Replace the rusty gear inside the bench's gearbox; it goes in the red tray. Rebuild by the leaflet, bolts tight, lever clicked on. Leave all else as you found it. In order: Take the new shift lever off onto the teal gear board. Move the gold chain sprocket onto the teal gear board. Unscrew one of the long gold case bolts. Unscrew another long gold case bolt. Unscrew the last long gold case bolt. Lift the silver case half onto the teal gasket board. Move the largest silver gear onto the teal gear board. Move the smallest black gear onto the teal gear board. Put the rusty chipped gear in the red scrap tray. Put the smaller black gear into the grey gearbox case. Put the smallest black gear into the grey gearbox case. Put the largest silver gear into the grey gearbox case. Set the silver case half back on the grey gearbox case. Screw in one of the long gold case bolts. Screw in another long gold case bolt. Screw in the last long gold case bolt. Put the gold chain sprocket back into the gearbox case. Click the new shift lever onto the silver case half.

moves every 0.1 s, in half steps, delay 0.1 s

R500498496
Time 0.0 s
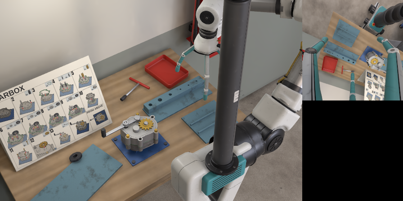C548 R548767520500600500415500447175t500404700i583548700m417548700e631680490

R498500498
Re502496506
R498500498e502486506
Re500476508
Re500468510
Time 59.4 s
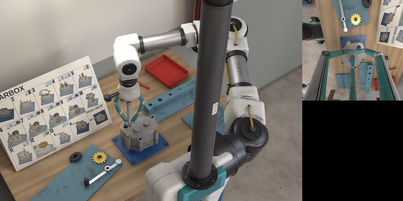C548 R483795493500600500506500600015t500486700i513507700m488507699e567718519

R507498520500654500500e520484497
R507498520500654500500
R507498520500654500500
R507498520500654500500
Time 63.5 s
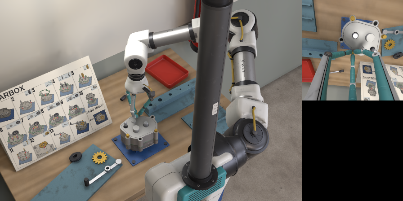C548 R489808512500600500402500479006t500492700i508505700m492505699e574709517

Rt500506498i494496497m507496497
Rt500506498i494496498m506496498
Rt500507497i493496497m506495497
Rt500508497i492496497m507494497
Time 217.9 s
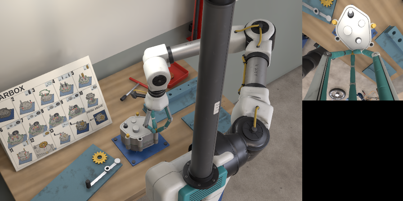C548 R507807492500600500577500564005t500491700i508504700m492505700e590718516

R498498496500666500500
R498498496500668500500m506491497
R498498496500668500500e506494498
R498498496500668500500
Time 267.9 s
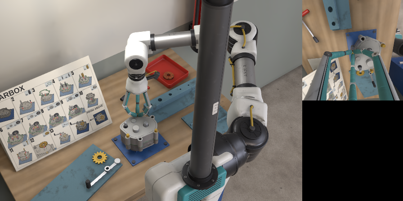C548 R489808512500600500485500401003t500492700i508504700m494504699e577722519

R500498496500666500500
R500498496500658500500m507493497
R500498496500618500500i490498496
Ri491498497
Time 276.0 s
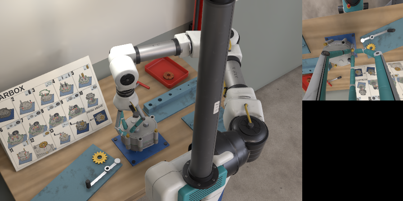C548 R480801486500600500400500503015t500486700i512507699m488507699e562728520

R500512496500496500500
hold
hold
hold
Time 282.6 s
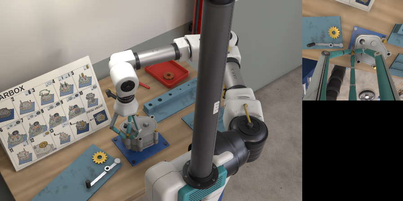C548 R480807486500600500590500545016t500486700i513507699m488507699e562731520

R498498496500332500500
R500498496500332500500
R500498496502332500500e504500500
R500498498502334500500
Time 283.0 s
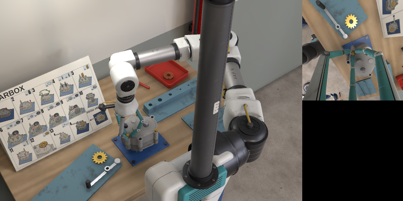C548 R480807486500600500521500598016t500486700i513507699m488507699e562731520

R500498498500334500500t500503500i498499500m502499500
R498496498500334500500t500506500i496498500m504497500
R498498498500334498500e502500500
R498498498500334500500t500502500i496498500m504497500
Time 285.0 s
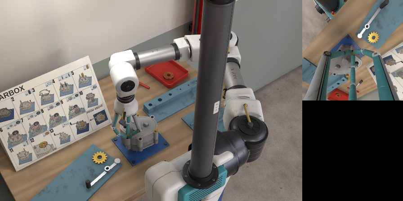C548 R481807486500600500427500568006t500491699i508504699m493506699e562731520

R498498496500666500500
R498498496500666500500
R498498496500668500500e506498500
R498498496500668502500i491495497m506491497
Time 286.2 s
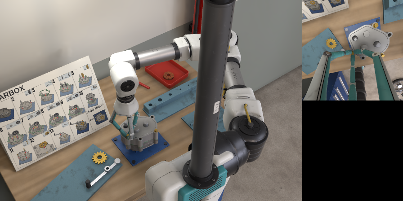C548 R481807486500600500596500471005t500491699i508505700m492505699e562730520

R498498496502666500500
R498498496500666500500
R498498498500668500500e506498500
R500498498500668500500
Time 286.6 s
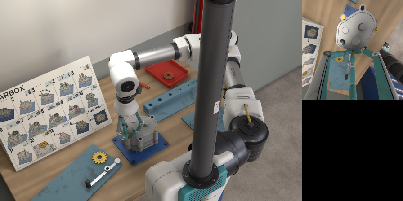C548 R481807486500600500538500407005t500490700i509504700m493504699e561730520

R498498498500668500500
R498498498500666500500t501507498i490495495m506494497
R498498498500650500500t500506499i492496497m505496498
R500498498500568500500t500502499i497499499m502499499e506498500
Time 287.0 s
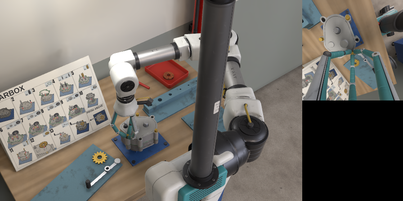C548 R480807486500600500451500413005t500490700i508504700m492504699e561730520

R500498498500472500500t500500499i501500501m499500500
R500498496500394500500t500499499i501501500m499500500
R500498496500354500500t500498500i502501500m498501500
R500498496500340500500t500498500i502501500m498501500e506502500
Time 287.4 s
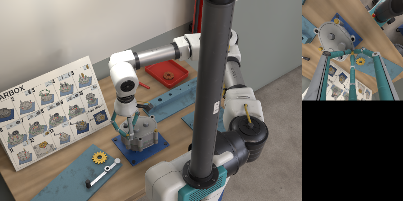C548 R480807486500600500441500419008t500489699i509505700m491505700e562730520

R500498498500336500500t500497500i503501500m497502500
R498498498502334500500
R498498498502334500500t500499500i502501500
R498498496500332500500
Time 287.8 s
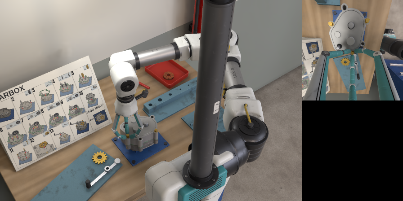C548 R481807486500600500524500403015t500485700i512506700m488506700e562730520

R500498496500332500500i500501500e506500500
R500498498500332500500
R500498498500334500500
R500498498500334500500
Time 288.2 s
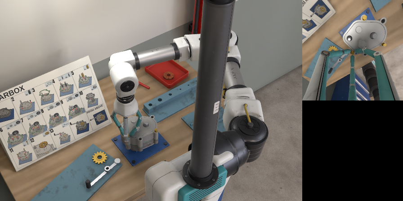C548 R480807486500600500591500458016t500485699i513507700m487507700e562730520

R500498498500334500500
R500498498500332500500e506500500
R500498498500332500500
R498498496500334500500
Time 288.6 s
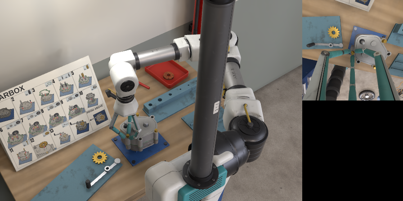C548 R481807486500600500590500545016t500485699i513507700m487507700e562731520

R498498496500334500500
R498498496500334500500
R500498498500332500500e506500500
R500498498500332500500
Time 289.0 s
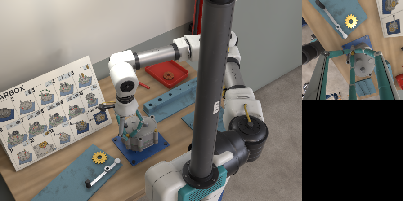C548 R480807486500600500521500598016t500485699i513507700m487507700e561731520

R500496498500334500500t500503500i496498500m503499500
R500496498500334500500t500505500i494497500m505497500
R500498496500334500500t500505500m505497500
R500498496500332500500t500505500i494497499m505497499e504500500
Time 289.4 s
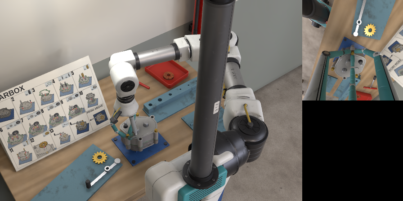C548 R480807486500600500437500578010t500488700i510506700m489506700e562731520

R498498496500340500500t500503498i495496497m506498497
R498498498500382500500t500507497i491493495m511496495
Rt500506497
Ri493493497
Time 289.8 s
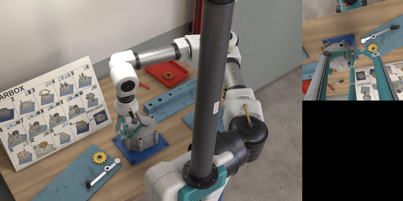C548 R480807486500600500400500505006t500490699i507505699m491504699e562731520

Rm510498497
hold
hold
R500498496502548500500
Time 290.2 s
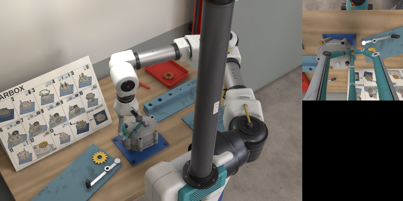C548 R480807486500600500400500493006t500490699i507505700m491504699e562731520

R500498496502598500500
R500498496500640500500e506498500
R498498496500658500500
R498498496500664500500i491495496m508495497
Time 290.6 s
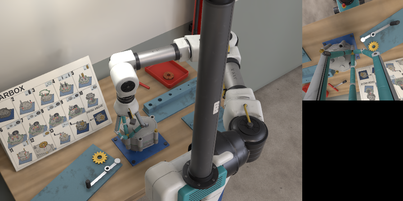C548 R481807486500600500405500531006t500490699i508504700m492505699e562731520

R498498496500666500500
R498498496500666500500e504498500
R500498496500666500500
R500496496500666500500
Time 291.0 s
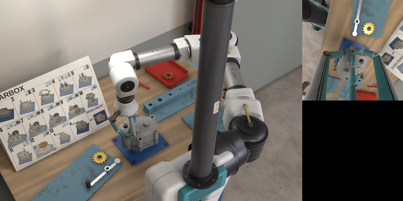C548 R480807486500600500463500593006t500490699i508504699m492505699e561731520

R498498496500668500500
R498498496500668502500
R498498496500668500500m507493497e506498500
R498496496502666500500
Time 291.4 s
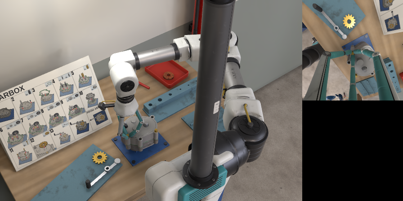C548 R481807486500600500550500587006t500491699i508504700m492506699e562731520

R498496496500666500500
R498498496502666500500
R498498496500668500500i490495496e504498500
R498498496500668500500
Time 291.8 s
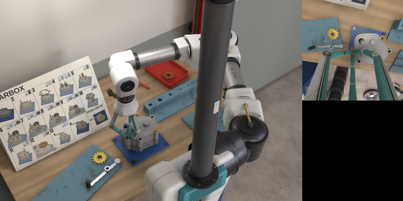C548 R481807486500600500599500516006t500491699i508505700m492505699e562731520

R498496496500668500500
R498498496500666500500
R498498496502666500500
R498498498502666500500e504496500
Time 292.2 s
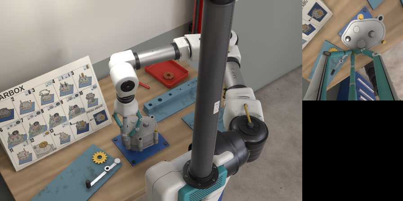C548 R481807486500600500574500433006t500490699i509505700m492505699e561730520

R498498498500666500500
R498496498500668500500
R500498498500668500500
R498498496500668500500e506496500
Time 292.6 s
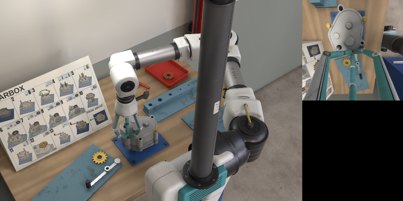C548 R481808486500600500494500400006t500490699i509504700m492504699e561730520

R498498496500650500500t500504499i492497497m505496498
R500496496500568500500t500502499i497499499m502499499
R500496498500470500500t500500499i501500500m500501500
R500496498500394500500t500499500i502501500m499501500
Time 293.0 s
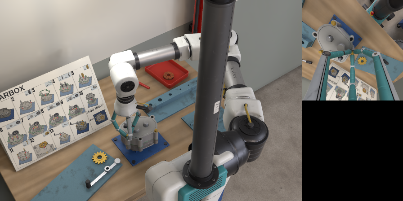C548 R480808486500600500426500433007t500489699i508504699m492504699e561729520

R500498498500354500500t500498500i502501500m499501500
R500498496500340500500t500498500i502501500m498501500e504502500
R500498496502336500500t500498500
R498498498502334500500t500499500i502501500m498501500
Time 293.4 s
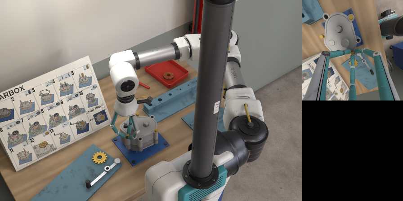C548 R481807486500600500480500402011t500487699i511506700m490505700e562730520

R498498498500334500500m498501500
R498498498500334500500i501501500e506502500
R500498498500334500500
R500498496500332500500t500499501
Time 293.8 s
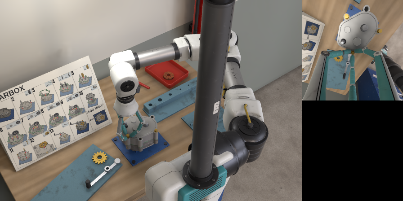C548 R480807486500600500563500423015t500486699i512507700m488507700e561730520

R500498496500332500500
R500498498500332500500e506502500
R500498498500334500500
R500498498500334500500
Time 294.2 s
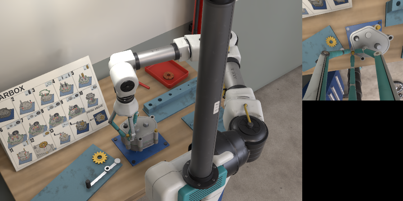C548 R480807486500600500600500502016t500485700i513507700m487507700e562731520

R500498496500334500500
R498498498500332500500e504500500
R498498498500332500500
R498498498500332500500
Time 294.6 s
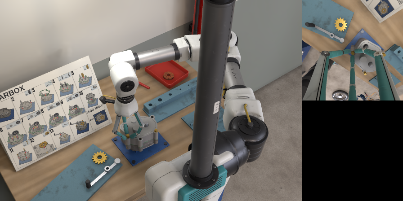C548 R481807486500600500561500579016t500485700i513507700m487507700e562731520

R500498496500334500500
R500498496500334500500
R500496496500334500500t500504500i497499500m503499500e510500502
R500498498500334500500t500506500i495498500m505498500
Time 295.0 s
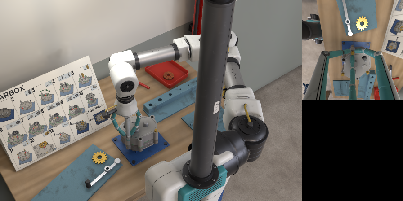C548 R480807486500600500477500597016t500485700i513507700m487507700e562731520

R500498498500334500500t500506500i495497500m505498500
R498498498500332500500t500506500i495497500m501500500
R498498498500340500500t500504498i497497498m504498498e506500500
R498498498500382500500t500508496i492495496m510495496
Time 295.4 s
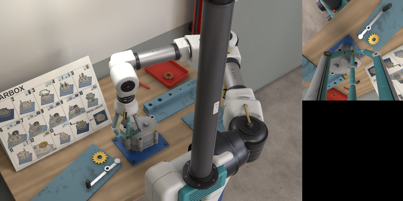C548 R481807486500600500410500543008t500490701i509505700m490506700e562731520

Ri492495496
hold
R498496498502490500500
hold
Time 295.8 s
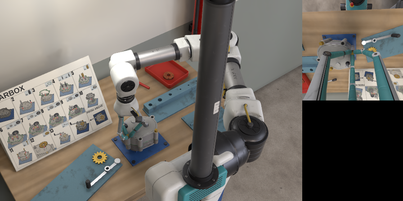C548 R481807486500600500400500494006t500491699i507505699m491505699e562731520

hold
R498496498500550500500
R498498498500600500500
R498498498500640500500
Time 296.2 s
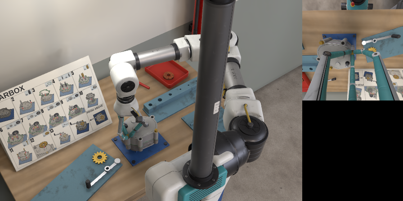C548 R481807486500600500400500497006t500490699i507504699m492505699e562731520

R500498496500656500500e504498500
R500496496500664500500
R500496496500666500500t500508498m507494497
R500496496500666500500
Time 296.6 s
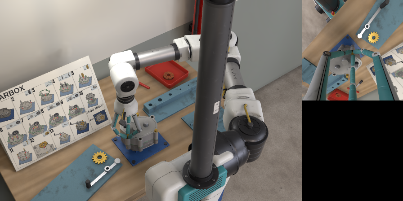C548 R480807486500600500427500568006t500490699i508504699m492506699e562731520

R500498496500666500500
R500498496500666500500e506498500
R500498498500668500500
R498498498500668500500
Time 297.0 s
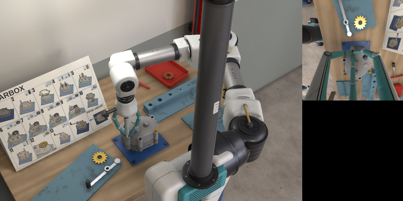C548 R481808486500600500507500600005t500491699i508504699m492506699e562731520

R498498496502668500500m507492497
R500498496502666500500
R500498496502666500500e506496500
R500498496500666500500
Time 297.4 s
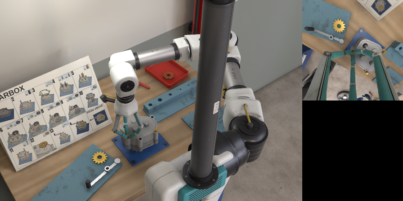C548 R480808486500600500582500557006t500491699i508504699m492505700e561731520

R498496496500668500500
R498498496500668500500
R498498496500668500500e504498500
R498498496500666500500
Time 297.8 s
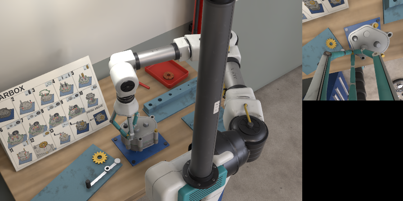C548 R481808486500600500596500471005t500491700i508504699m492505699e562731520

R498496496502666500500
R498498496500666500500
R498498496500666500500e504496500
R498498496500668500500
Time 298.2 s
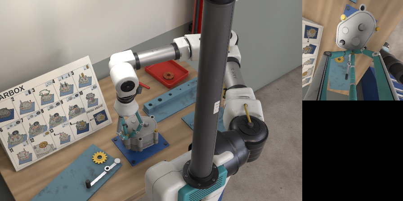C548 R481808486500600500538500407006t500491700i509504699m492505699e562730520

R500498498500668500500m507496497
R500498498500668500500
R500498498500650500500t500506498i493497498m506497498
R498498496500568500500t500502499i497499499m502498499
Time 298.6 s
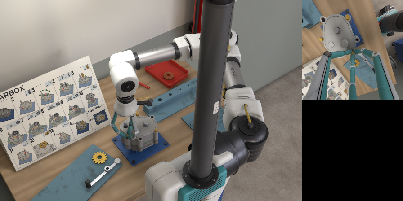C548 R481808486500600500451500413005t500491700i509504699m493505699e562730520

R498498496500470500500t500499500i500500499m500499500e506498500
R498498496500394500500t500499500i501500500m499500500
R500498496500354500500t500499500i501501500m499501500
R500498498502340500500t500498500i502501500m498501500
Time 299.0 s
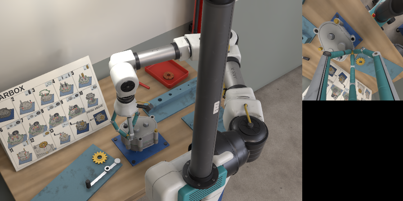C548 R480808486500600500442500419007t500489700i509504699m492504700e562730520

R500498498502336500500t500497500i503502500m497502500
R500498498502334500500e506502500
R500498498500334500500
R498498498500334500500
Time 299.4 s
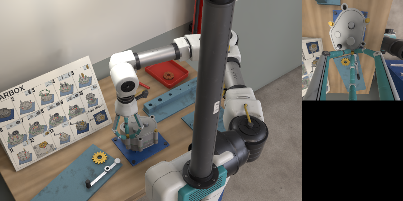C548 R480808486500600500524500403014t500486700i512506699m488506700e562730520

R498498498500334500500
R498498496502332500500e502500500
R500498496502332500500i500501500
R500496496502332500500
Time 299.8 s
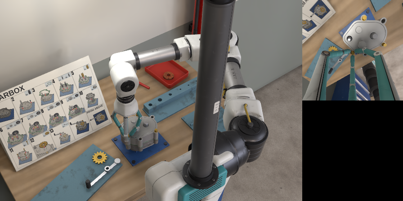C548 R480808486500600500591500458015t500485700i513507699m488507700e562731520

R500498498500334500500
R500498498500334500500e508502500
R500498498500334500500
R500498498500332500500
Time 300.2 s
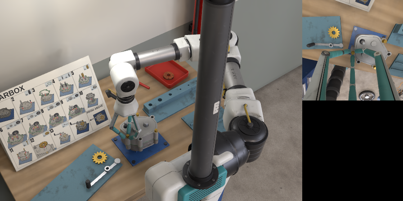C548 R480808486500600500590500544016t500485700i513507700m488507700e562731520

R500498498500332500500m500501500
R498498498500334500500
R498498498502334500500e502498500
R498498496502334500500
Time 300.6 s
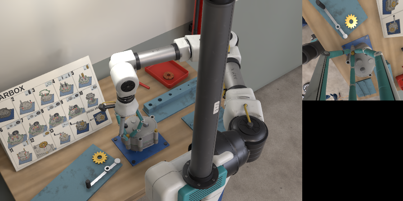C548 R480808486500600500521500598016t500485700i513507700m488507700e562731520

R500498496502332500500t500504500i498499500m503498500
R500496496500332498500t500506500i496497500m505497500
R500498498500334498500t500506500i496497500
R500498498500334498500t500502500i496497500m501500500e504500500
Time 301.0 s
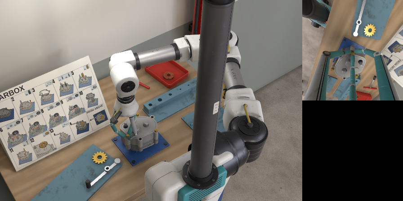C548 R480807486500600500437500577011t500489700i511506700m490506700e562731520

R498498498500342500500t500503499i499500500m503499499
R498498498500382500500t500507497i494497497m507496497
Rt500509497i491495496m511494496
R498498498500470500500t500509497
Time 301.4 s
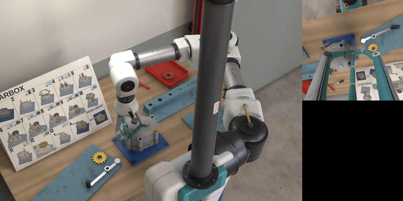C548 R481807486500600500400500505006t500491700i508505700m491505700e562731520

Rt500506498i495496498m508496497
Rt500507498i495495498
Rt500508497i494495497m509495496
R498498496500508500500t500509497i493494497m510495496
